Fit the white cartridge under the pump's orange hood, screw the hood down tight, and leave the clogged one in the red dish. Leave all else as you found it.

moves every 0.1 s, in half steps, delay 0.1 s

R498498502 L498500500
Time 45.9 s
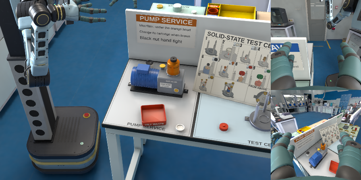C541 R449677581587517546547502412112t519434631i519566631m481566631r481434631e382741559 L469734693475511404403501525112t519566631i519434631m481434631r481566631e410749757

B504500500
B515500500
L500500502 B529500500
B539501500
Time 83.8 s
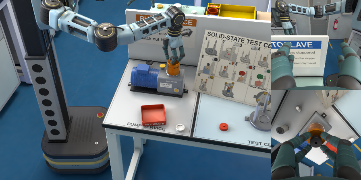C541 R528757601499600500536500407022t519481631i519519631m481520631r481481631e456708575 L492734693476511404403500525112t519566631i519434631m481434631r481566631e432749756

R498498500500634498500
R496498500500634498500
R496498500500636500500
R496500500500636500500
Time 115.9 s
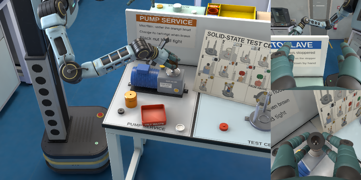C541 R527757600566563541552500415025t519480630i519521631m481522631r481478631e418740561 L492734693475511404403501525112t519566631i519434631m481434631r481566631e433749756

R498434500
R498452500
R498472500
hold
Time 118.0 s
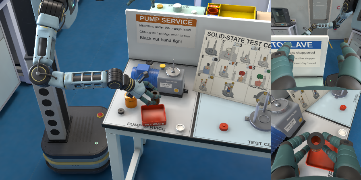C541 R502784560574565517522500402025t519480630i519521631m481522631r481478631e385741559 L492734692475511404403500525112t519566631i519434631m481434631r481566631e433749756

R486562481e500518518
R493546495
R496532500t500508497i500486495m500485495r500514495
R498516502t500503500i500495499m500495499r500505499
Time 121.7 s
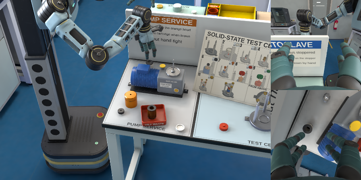C541 R500774635508600501529499404050t519467631i519533631m481533631r481467631e444736580 L492734693476511404403500525112t519566631i519434631m481434631r481566631e432749756

R502568542499498514500
R501548528499498508500
R499526514500500504500
hold
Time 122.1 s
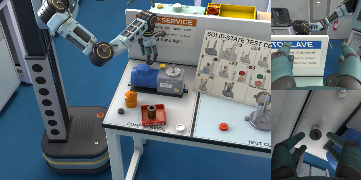C541 R500783641500600499530499405050t519467631i519533631m481533631r481467631e447737586 L492734693476511404403500525112t519566631i519434631m481434631r481566631e433749756

hold
hold
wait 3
R498500496
hold
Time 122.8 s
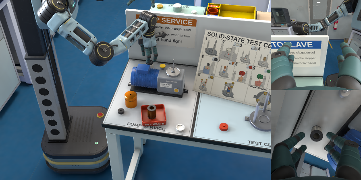C541 R501784641500600500530500404050t519467631i519533631m481533631r481467631e447737587 L492734693475511404403500525112t519566631i519434631m481434631r481566631e432749756

hold
hold
R500508498t500505500i500495500m500495500r500505500
R500520498
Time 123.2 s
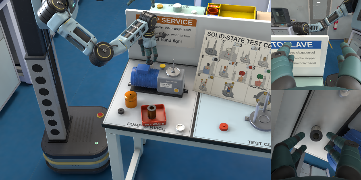C541 R501785641500600500530500404048t519468631i519532631m481532631r481468631e447738587 L492734693475511404403500525112t519566631i519434631m481434631r481566631e432749756

R500536498t500501500i500499500m500499500r500501500
R500546498t500505499i500491498m500491498r500509498
R500546500t499500500i500499500m500499500r500501500
R498536500t500508499i500487498m500487498r500513498
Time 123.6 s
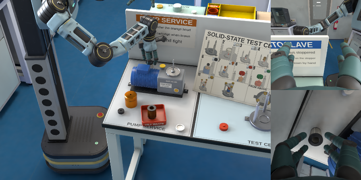C541 R501791641500600500529500404038t519472630i519527630m481527630r481474630e446739587 L492734693476511404403500525112t519566631i519434631m481434631r481566631e432749756

R498520500t500499501i500502501m500502501r500498501
Rt500499501
R498502498t500497501
Rt500505500i500496500m500496500r500504500
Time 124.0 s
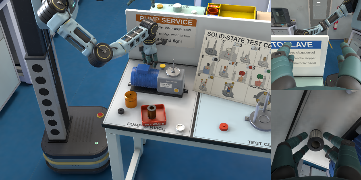C541 R501795641500600500530500404038t519473631i519527631m481527631r481474631e445740588 L492734693475511404403500525112t519566631i519434631m481434631r481566631e432749756

Rt500505500i500495500m500495500r500505500
Rt500505500i500495500m500495500
Rt500505500i500495500m500495500r500505500
Rt500505500i500495500m500495500r500504500
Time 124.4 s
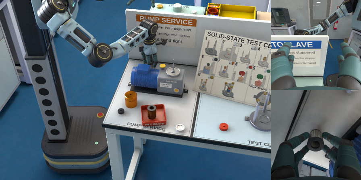C541 R501795641500600500530500404028t519478631i519522631m481522631r481478631e445740588 L492734693475511404403500525112t519566631i519434631m481434631r481566631e432749756

Rt500505500i500495500m500495500r500504500
Rt500505500i500495500m500495500r500505500
Rt500501500i500498500m500498500r500501500
Rt500508497i500487495m500487495r500513496
Rt500516493i500475488m500475488r500524489
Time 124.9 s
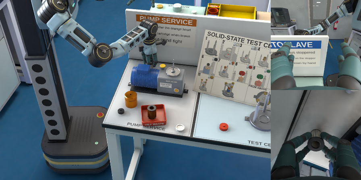C541 R501795641500600500530500404020t519482632i519519632m481519632r481481631e445740588 L492734693475511404403500525112t519566631i519434631m481434631r481566631e432749756

R498498500t500521490i500469483m500469483r500531484
R498490500i500471484r500529484
R498482500m500472485
R498468498t499518492e504498500
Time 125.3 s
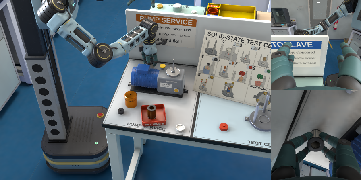C541 R501794641500600500530500404014t519485630i519516630m481515630r481484630e445739588 L492734693475511404403500525112t519566631i519434631m481434631r481566631e432749756

R498458498
R498458498
R498468500
R498482500
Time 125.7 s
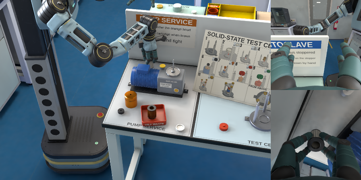C541 R501788641500600500530500404014t519485630i519516630m481516630r481484630e446738587 L492734693475511404403500525112t519566631i519434631m481434631r481566631e433749756

hold
R498496498
hold
hold
R501488494i500471484m500471484r500529484
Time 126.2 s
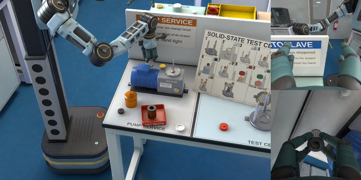C541 R501786641500600500530500404014t519485630i519516630m481516630r481484630e446738587 L492734693475511404403500525112t519566631i519434631m481434631r481566631e433749756

R507474487
R514448477
R521424466
R526404457e526446476
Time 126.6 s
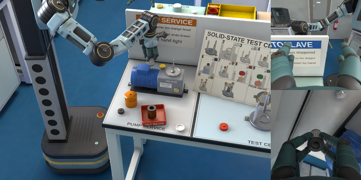C541 R503780638500600500530500404014t519485630i519516630m481515630r481484630e448735585 L492734693475510404403500525112t519566631i519434631m481434631r481566631e433749756

R530394453e533422467
R532388451e535404461
R533388447e531396461
R537392440498500502500e523398468
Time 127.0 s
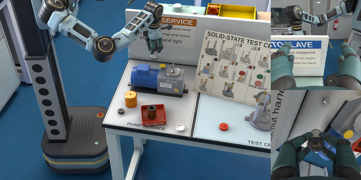C541 R508762630501600500530500405014t519485630i519516630m481515630r481484630e453720578 L492734693475511404403500525112t519566631i519434631m481434631r481566631e432749756

R542402432e518408478
R553424419e511424485
R560448408e505446491
R561474404i501470483r501530483e506462499
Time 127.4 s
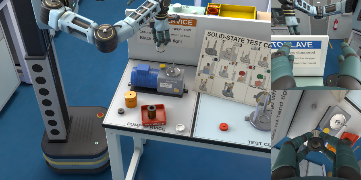C541 R515747620499600500530500405014t519485630i519516630m481515630r481484630e455708575 L492734693476510404403500525112t519566631i519434631m481434631r481566631e433749756

R556494410
R544504430
R530508453
R514506475
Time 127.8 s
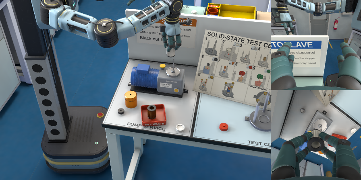C541 R526744604499600500530501404014t519485630i519516630m481515630r481484630e456703575 L492734692476511404403500525112t519566631i519434631m481434631r481566631e432749756

hold
hold
hold
hold
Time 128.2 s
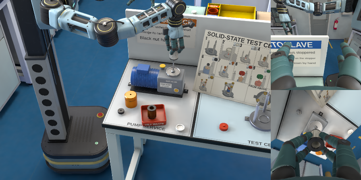C541 R528745601499600499530500405014t519485630i519516630m481515630r481484630e457702576 L492734693476511404403500525112t519566631i519434631m481434631r481566631e432749756

hold
R496498502
hold
Ri501470484m501470484r501530483
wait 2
R496510500
